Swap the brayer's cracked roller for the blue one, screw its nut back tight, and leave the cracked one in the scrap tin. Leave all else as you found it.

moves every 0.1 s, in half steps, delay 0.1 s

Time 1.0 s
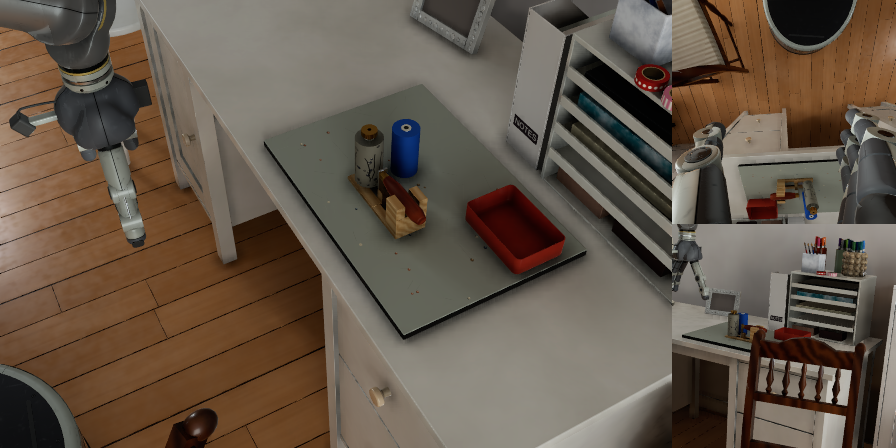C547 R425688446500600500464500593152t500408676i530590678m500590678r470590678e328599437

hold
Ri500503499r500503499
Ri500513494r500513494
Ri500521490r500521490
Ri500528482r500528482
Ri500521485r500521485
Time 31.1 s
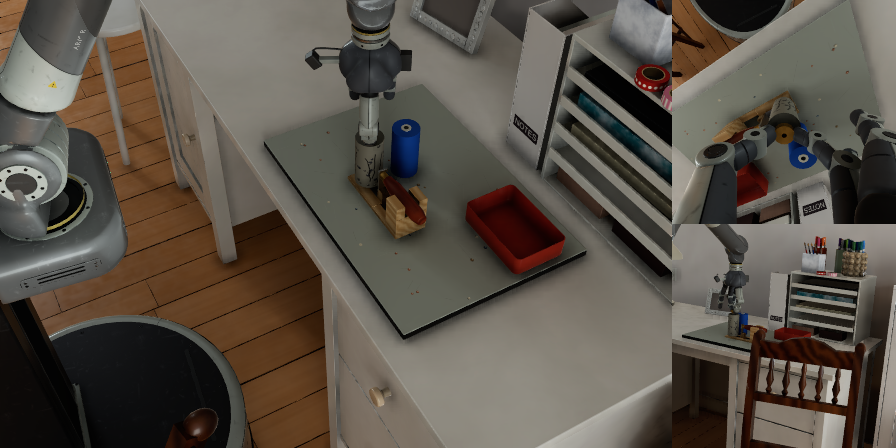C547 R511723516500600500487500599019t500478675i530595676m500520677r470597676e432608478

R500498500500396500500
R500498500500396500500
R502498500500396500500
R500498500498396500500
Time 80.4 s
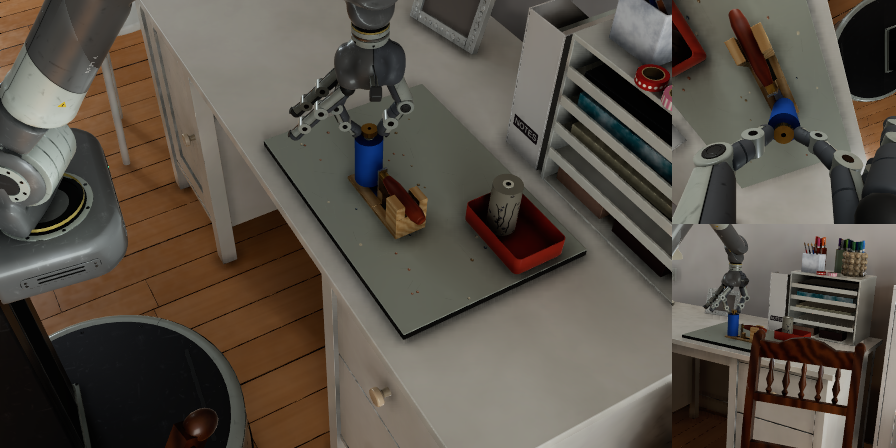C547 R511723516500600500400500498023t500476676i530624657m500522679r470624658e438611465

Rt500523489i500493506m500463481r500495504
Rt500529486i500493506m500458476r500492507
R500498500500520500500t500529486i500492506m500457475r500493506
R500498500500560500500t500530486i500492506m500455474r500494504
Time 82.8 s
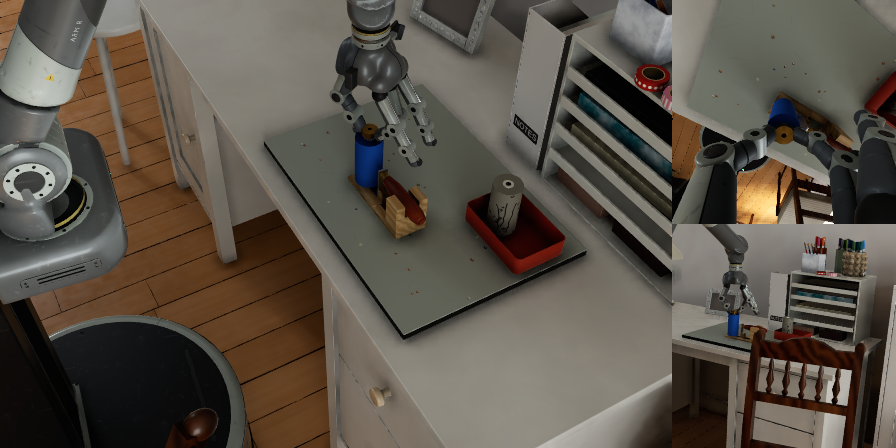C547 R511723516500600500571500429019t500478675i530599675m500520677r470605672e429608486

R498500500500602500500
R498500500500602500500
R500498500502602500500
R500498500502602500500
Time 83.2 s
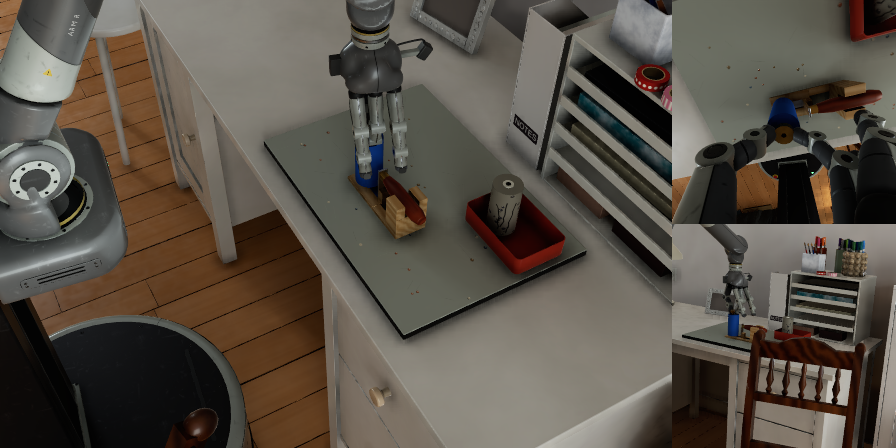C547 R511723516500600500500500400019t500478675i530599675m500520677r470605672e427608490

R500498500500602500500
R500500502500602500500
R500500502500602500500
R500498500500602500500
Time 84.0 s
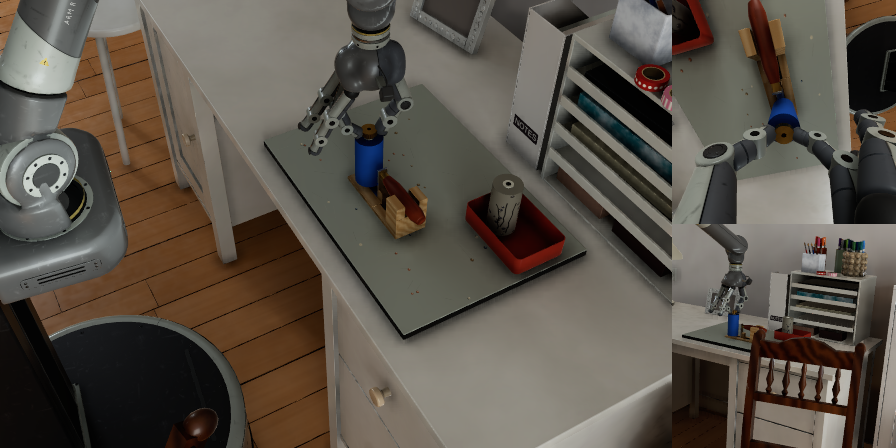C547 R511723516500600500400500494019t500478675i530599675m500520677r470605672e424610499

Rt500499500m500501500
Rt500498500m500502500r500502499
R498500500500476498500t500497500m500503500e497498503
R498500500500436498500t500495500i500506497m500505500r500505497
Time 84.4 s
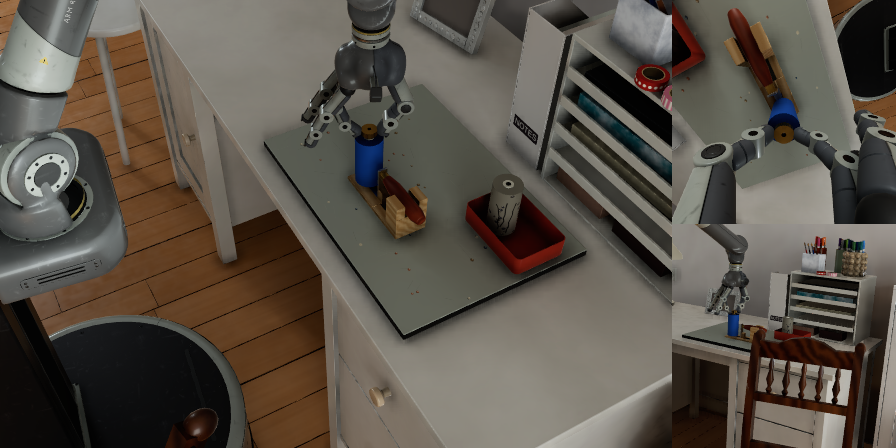C547 R511723516500600500400500492025t500475675i530599675m500523678r470606672e424610500

R500500500500408500500t500494500i500514491m500505500r500511492
R500500498498398500500t500494500i500518488r500509494
R500500500500398500500t500498500i500515489
R500498502500398500500i500512491r500505496
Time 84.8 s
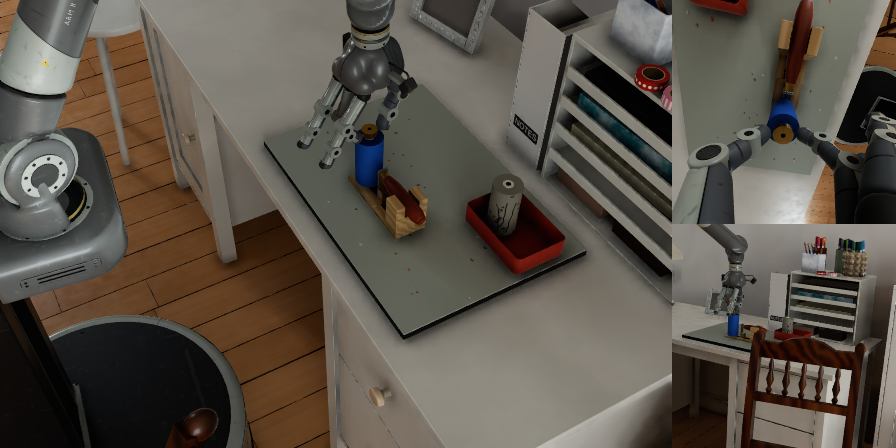C547 R511723516500600500432500427035t500469675i530616665m500527678r470614666e425609496

R502498498500398500500i500508493r500507494
R500498498500398500500i500506495r500508493
R500500500500398500500r500508493
R500500500500398500500i500504496
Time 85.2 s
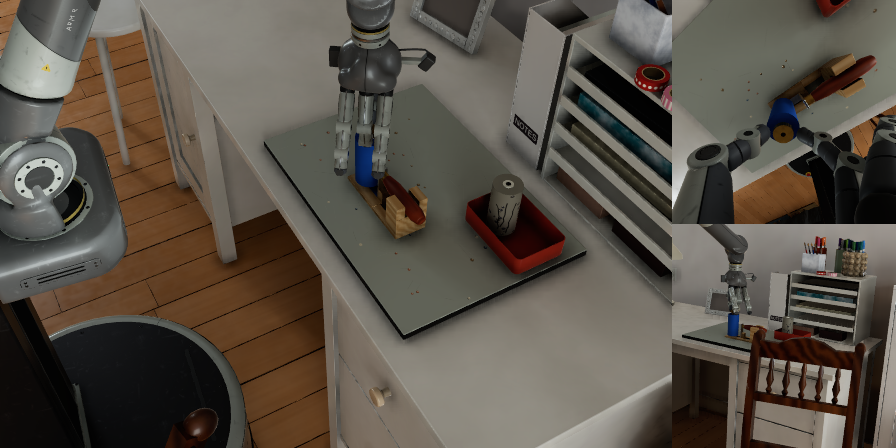C547 R511723516500600500503500400035t500469675i530623659m500528678r470622659e427608491

R500500500500398500500i500502498
R500498500500398500500
R500498500500398500500i500503497
R500500500500398502500
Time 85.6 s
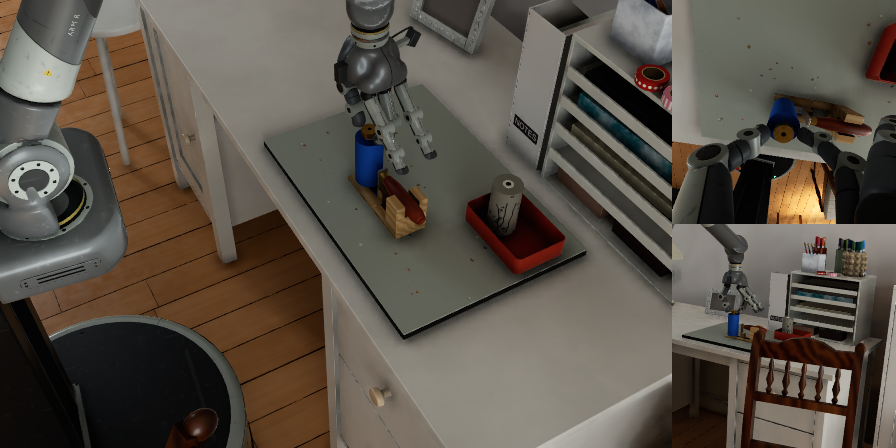C547 R511723516501600500573499432035t500469675i530622659m500528678r470625657e428608487

R500500500500398502500
R500500500500398500500
R500500498500398500500
R498500500500398500500
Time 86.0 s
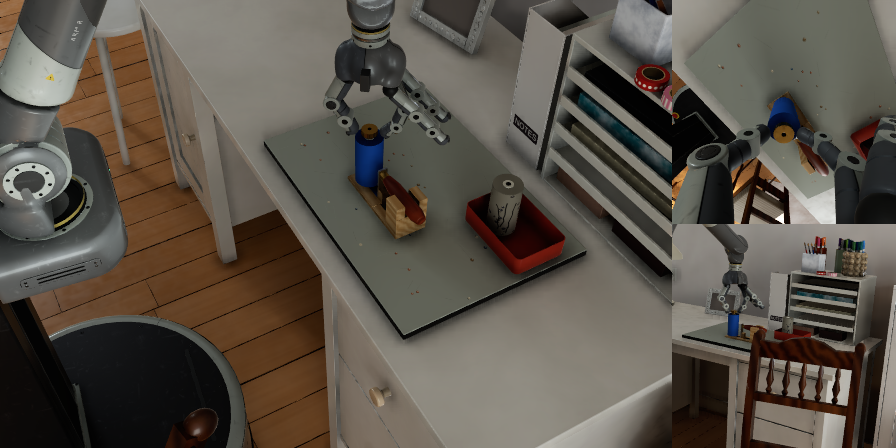C547 R511723516500600500600500503035t500469675i530622659m500528678r470625657e430608483

R500500500500398500500
R500500500500398500500
R500500500500398500500
R500500500500398502500
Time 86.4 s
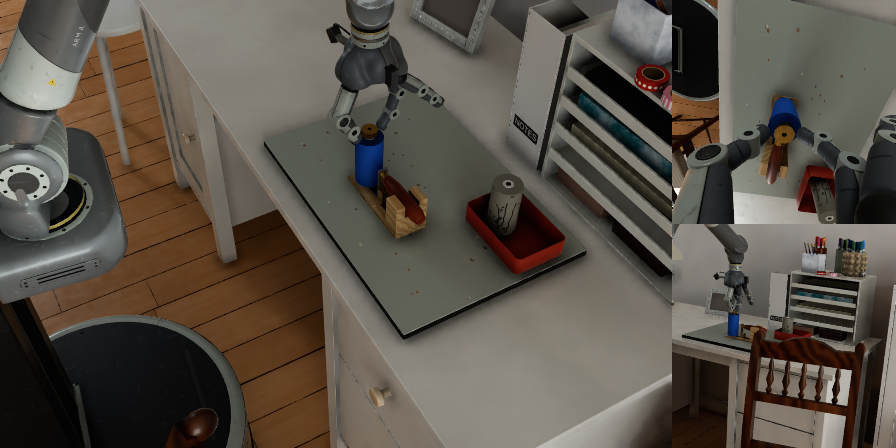C547 R511723516500600500568500573035t500469675i530622659m500528678r470625657e431608480

R500498500500398502500
R500500500500398500500
R500500500500398500500
R500500498500398500500
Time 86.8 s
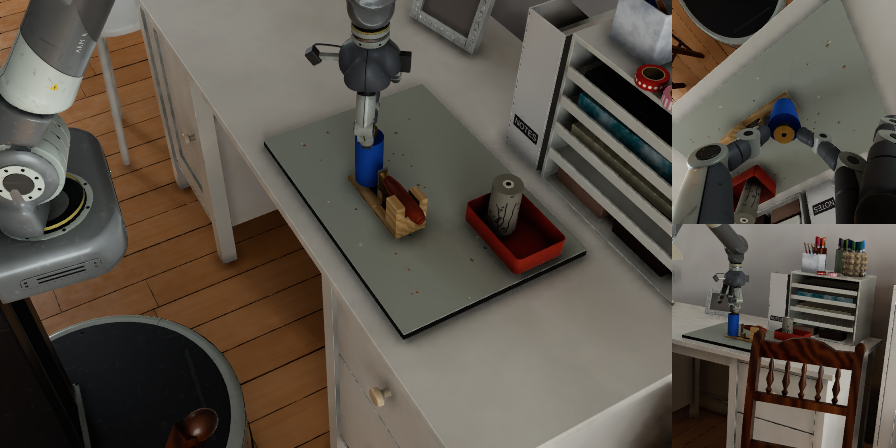C547 R511723516500600500497500600035t500469675i530622659m500528678r470625657e433608476

R500500498500398500500
R500500500500398500500e512506476
R500500500500400500500
R502500500500404500500
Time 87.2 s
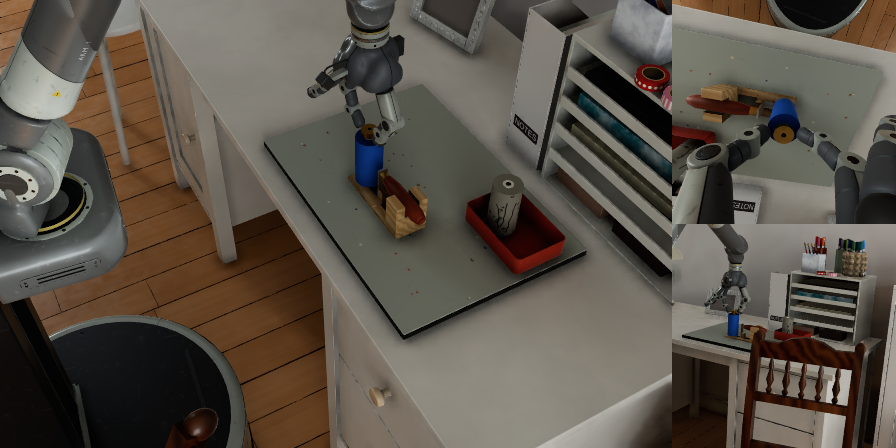C547 R511723516500600500427500569035t500469675i530622659m500528678r470625657e435609471

R500500500500406500500e512508474
R500500500500402500500
R500500498500412500500t500505500i500502498m500495500
R500500502500452500500t500501500m500499500
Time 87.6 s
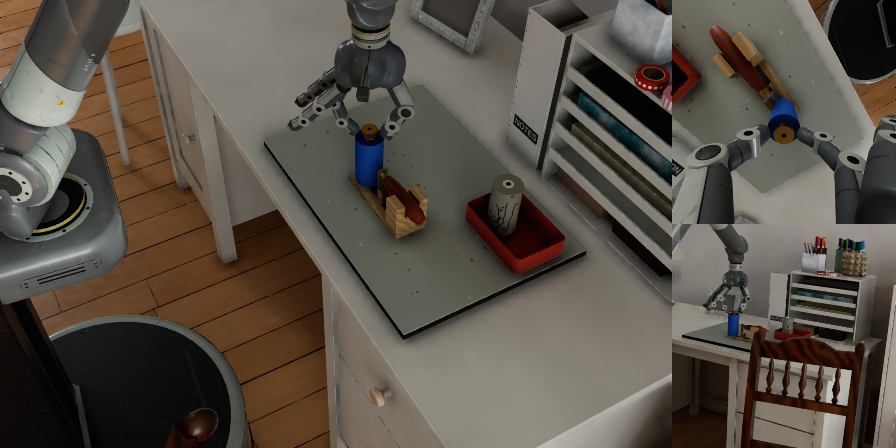C547 R511723516500600500400500505034t500470675i530622659m500527678r470625657e437611466

R500500502500486500500t500509498i500500499m500486496r500496503
Rt500503500i500503497m500497500r500499500
Rt500503501m500497501r500501499
Rt500503499i500505496m500495499r500502499
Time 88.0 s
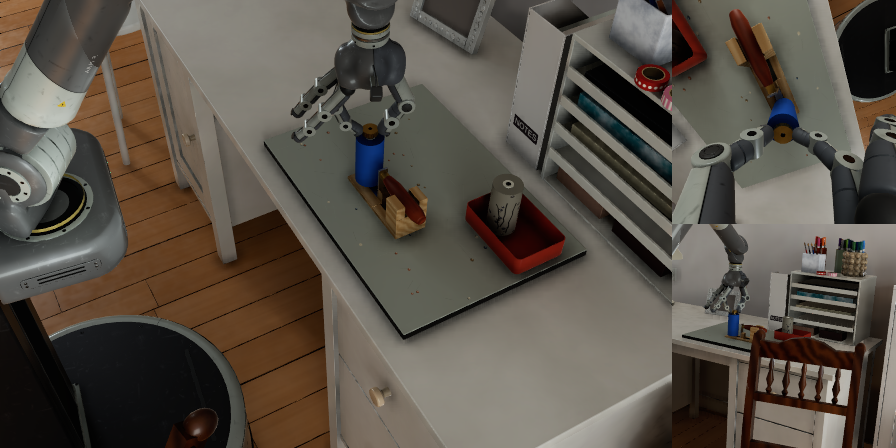C547 R511723516500600500400500498024t500474675i530620661m500522677r470623658e437611466

Rt500515495i500501499m500476490r500497503
Rt500526488i500496503m500460478r500493506
R500500500500502500500t500529486i500492507m500458475r500493506
R500500500500532500500t500530486i500492506m500457476r500492506
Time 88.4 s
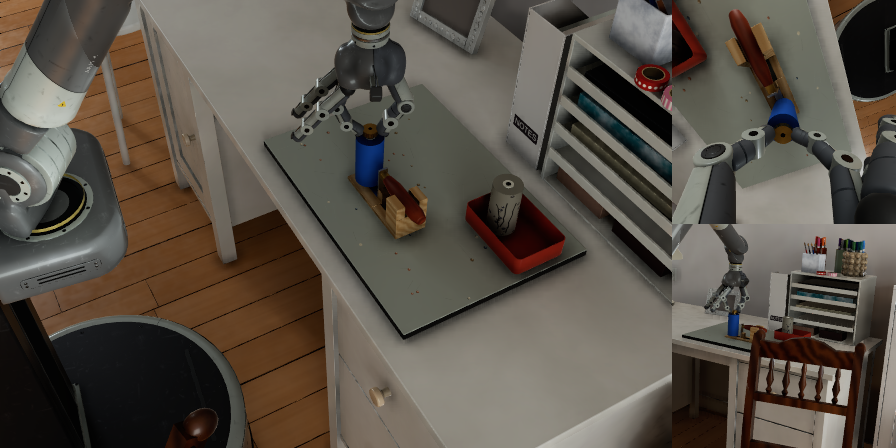C547 R511723516500600500400500499019t500477674i530618663m500519676r470619662e437611466

R500500500500572500500i500492506r500492506
R500498500500594500500i500492505r500492506
R500498500500600500500i500492505r500492505
R500500502500602500500i500492505m500457475r500492505
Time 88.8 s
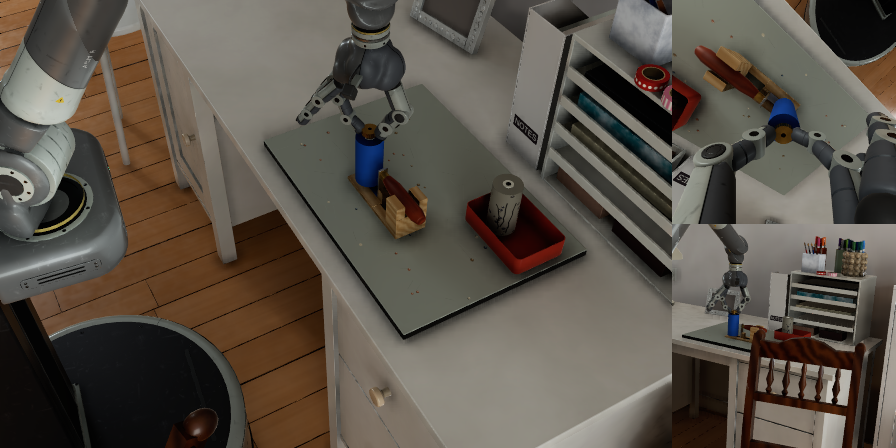C547 R511723516500600500419500559019t500477674i530608669m500519677r470610668e436610470

R500500502500602500500i500492505r500492505
R500500500500602500500i500493504r500492505
R500500500500600500500
R500498500500600500500
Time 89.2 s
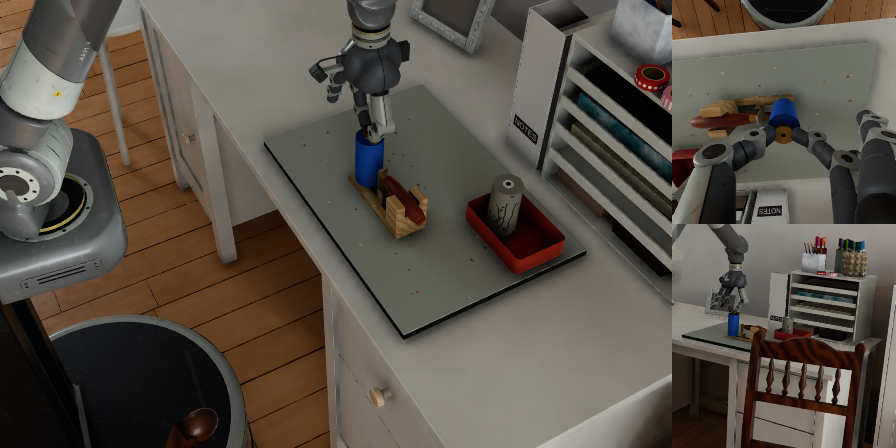C547 R511723516500600500484500599019t500477674i530600674m500519677r470601674e434609474

R500498500500602500500i500497501
R500500500500602500500
R500500500500600500500
R500500500500600500500i500497501
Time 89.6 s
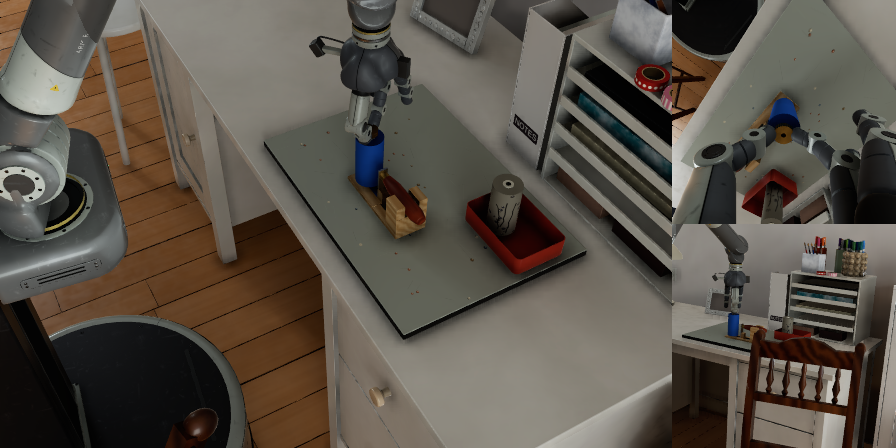C547 R511723516500600500557500582019t500477674i530597675m500519677r470600675e432608478

R500500498500602500500
R500498498500602500500
R500498498500600500500
R500500498500600500500
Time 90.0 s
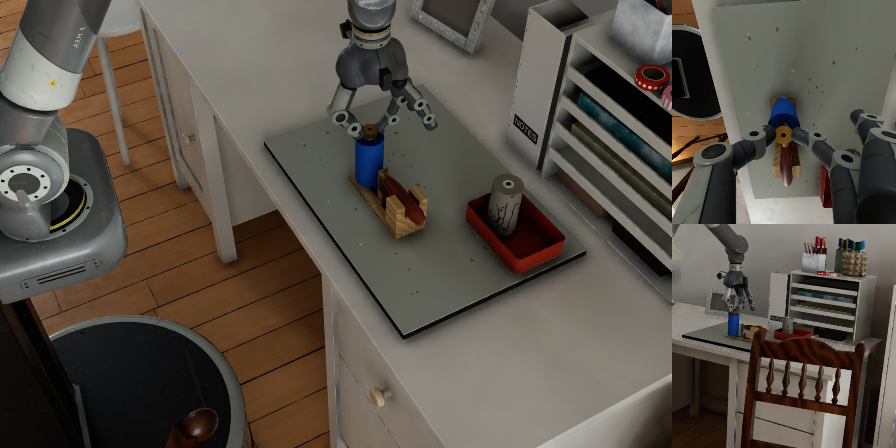C547 R511723516500600500598500518019t500477674i530595676m500519677r470600675e430608482

R500500498500600500500
R500498498500602500500
R500498498500602500500
R500500498500600500500
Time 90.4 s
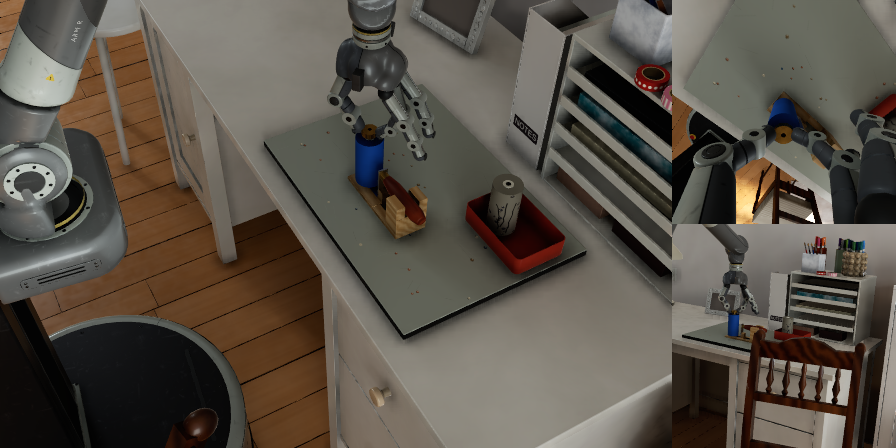C547 R511723516500600500583500444019t500477674i530595676m500519677r470600675e429608486

R498500500500600500500
R498500500500600500500
R498500500500602500500
R500498500500604500500e495500513
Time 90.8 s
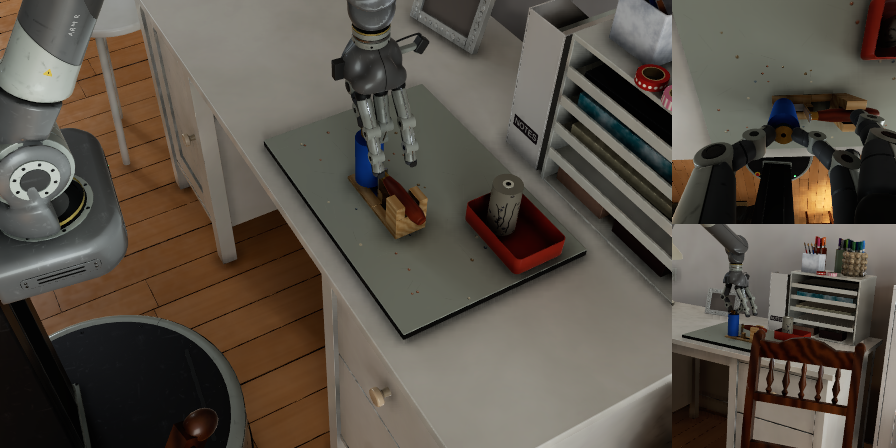C547 R511723516500600500520500402019t500477674i530595676m500519677r470600675e427608490

R500498500500606500500
R498500500500606500500
R498500500500606500500
R500500500500606500500
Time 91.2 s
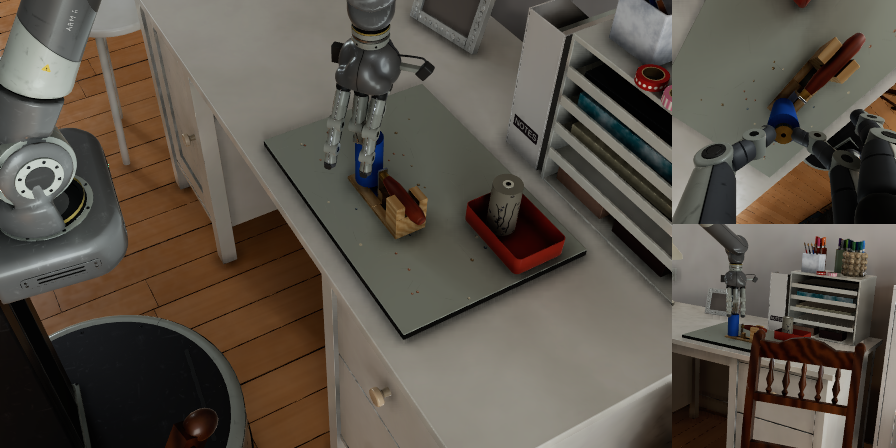C547 R511723516500600500443500418019t500477674i530595676m500519677r470600675e426609494

R500500502500600500500
R500498502500590500500
R498498500500578500500
R498500500500566500500
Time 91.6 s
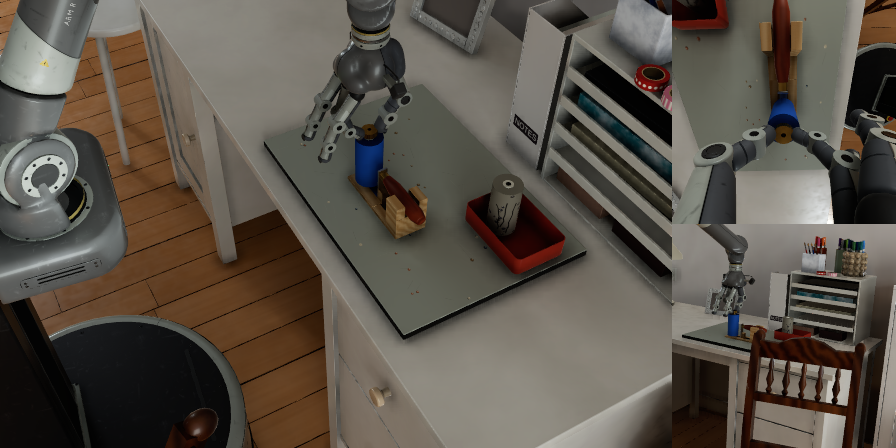C547 R511723516500600500404500473019t500477674i530595676m500519677r470600675e424609498

R498500500500556500500
R500500500500546500500e493506523
R500498500500532500500
R500498502
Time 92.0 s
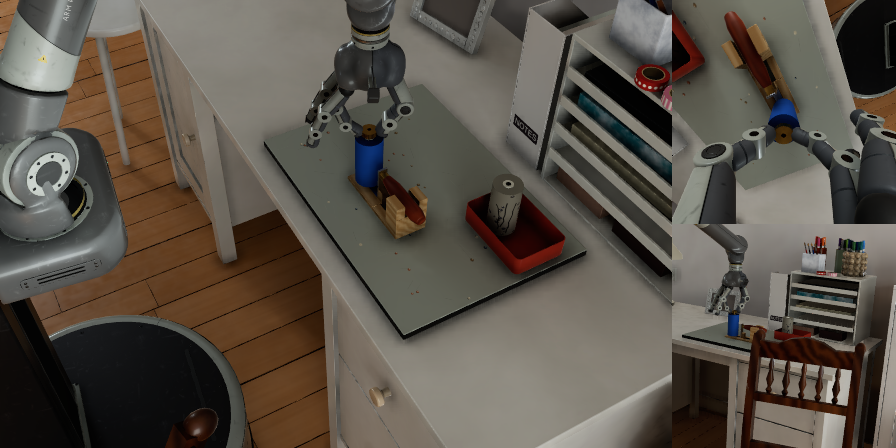C547 R511723516500600500400500507019t500477674i530595676m500520677r470600675e423610502

hold
hold
Rt500521491m500468484e496502509
Rt500506498m500490497
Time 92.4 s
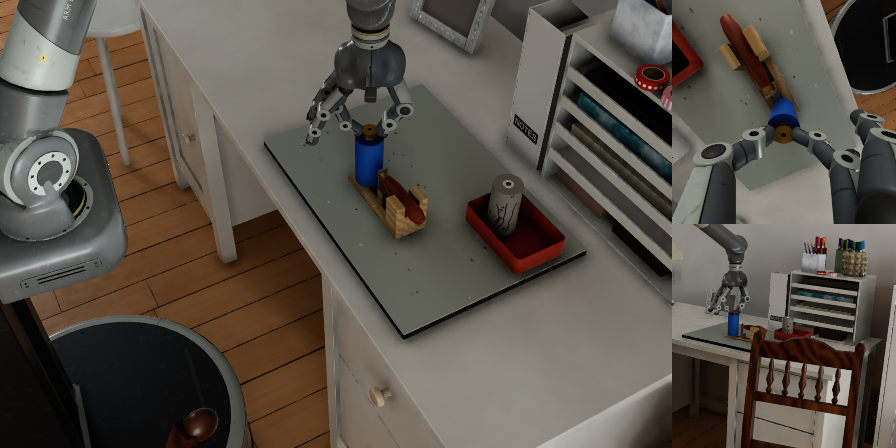C547 R511723516500600500400500507019t500477674i530595676m500520677r470600675e423611503

Rt500499500m500501500e495504513
R500496498500502500500t500498500m500502500
R500478498t500497500m500503500e489500512
R498456500t500496500i500502499m500504500r500502499e479496512
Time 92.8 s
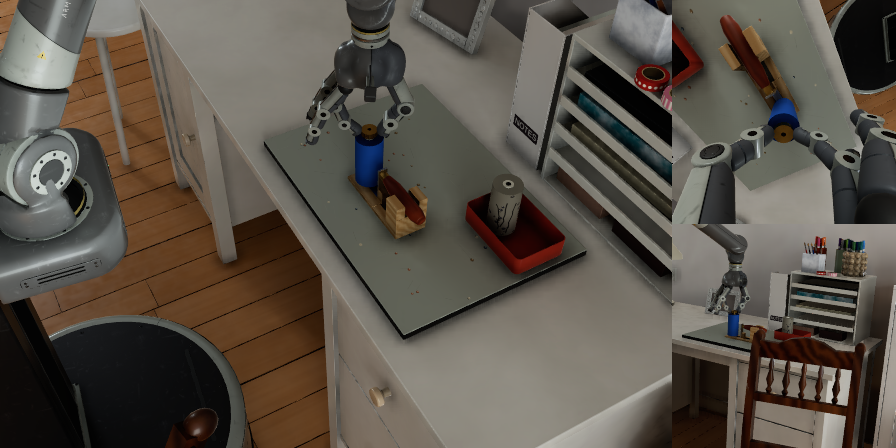C547 R511721516500600500400500508025t500474675i530595676m500522677r470600675e421611505

R490438498500496500500t500486501i500515492m500514501r500513492e470490506
R481432492500486500500t500478501i500520489m500522501r500519488e463480490
R464440486500472500500t500477501i500520488m500524501r500518487
R449456480498462500500i500516489m500517500r500512491
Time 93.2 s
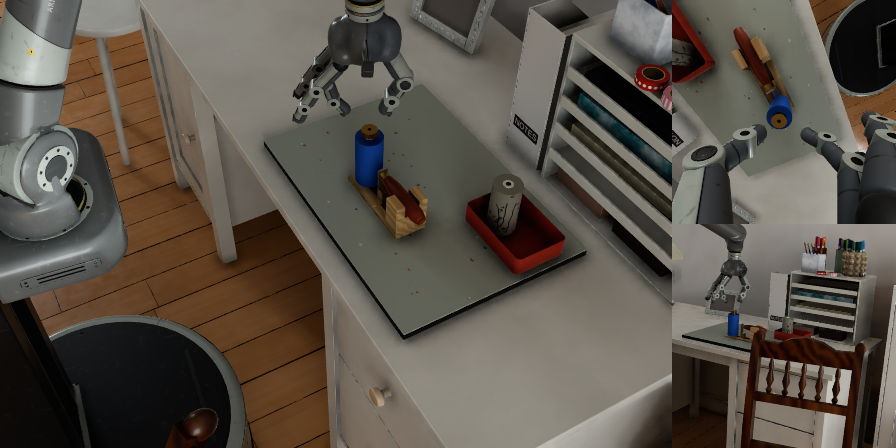C547 R506707514501600501400501496061t500457676i530613667m500541678r470615665e413606502

R438464476498454502500i500511491r500508493
R434464475500448502500r500506495
R434464473500448502500i500504496
R440468476500454502500m500501500
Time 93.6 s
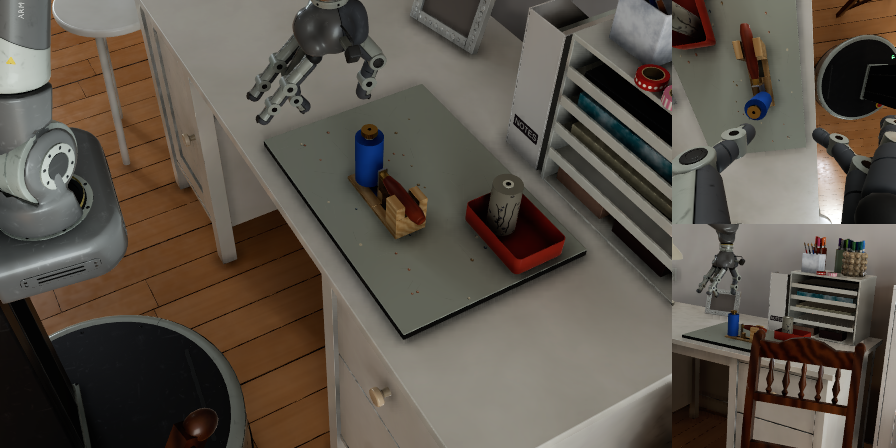C547 R492699509501600500408501460078t500448676i530623658m500550678r470624657e401598485

R454476484500464502500t500499500
R470484489498474502500
R483492494
hold
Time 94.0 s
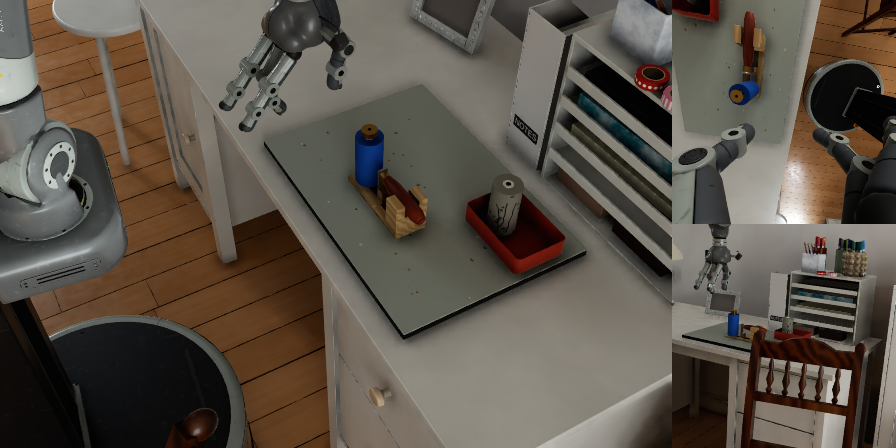C547 R485695506500600500418500443079t500448676i530624657m500550678r470625657e396596475

hold
R502502500500500500500
hold
hold
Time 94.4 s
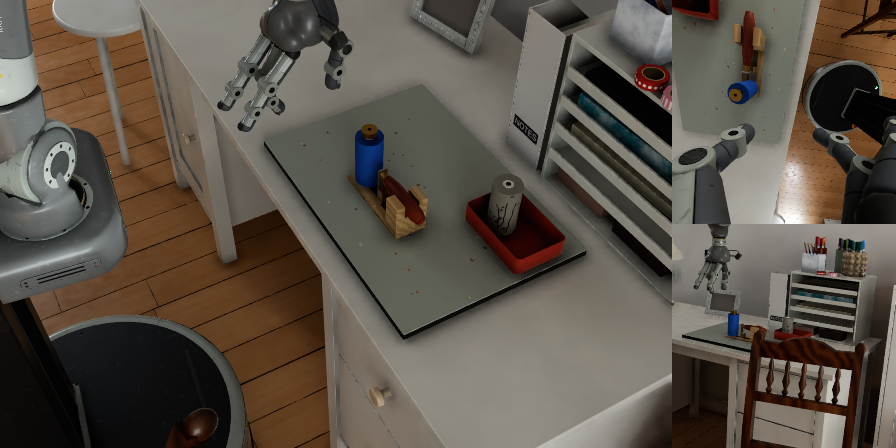C547 R485696506500600500418500443079t500448676i530624657m500550678r470625657e396596475

hold
hold
hold
hold
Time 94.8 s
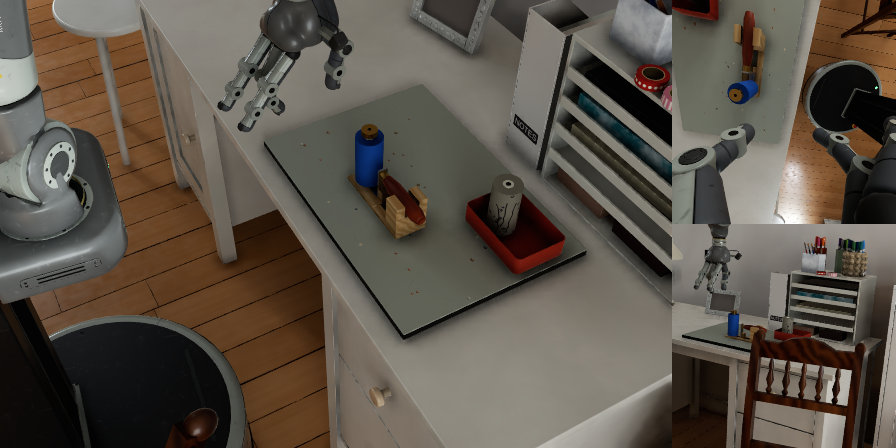C547 R485696506500600500418500443079t500448676i530624657m500550678r470625657e396596475

hold
hold
hold
hold
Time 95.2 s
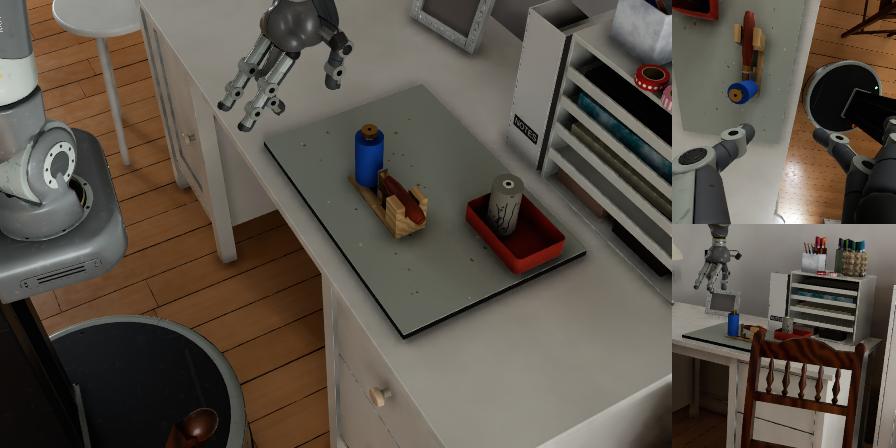C547 R485696506500600500418500443079t500448676i530624657m500550678r470625657e396596475

done
